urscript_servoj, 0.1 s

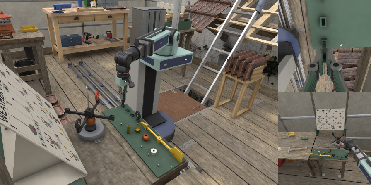R joints 65 88 44 44 0 -88 -65, 282 -496 839, 0 0 -100, -1 -100 0, 5. Torso joints 591. Base. Camera 1090 -981 1424, -69 51 -51, 57 82 5
servoj([1.1332, 1.5442, 0.044, 0.044, -0.0025, -1.5411, -1.1268])
rq_move(242)
set_torso([0.591])
set_base([0.000, 0.000, 0.0000])

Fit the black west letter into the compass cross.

servoj([1.1555, 1.6256, 0.056, 0.056, -0.0022, -1.6225, -1.2017])
rq_move(255)
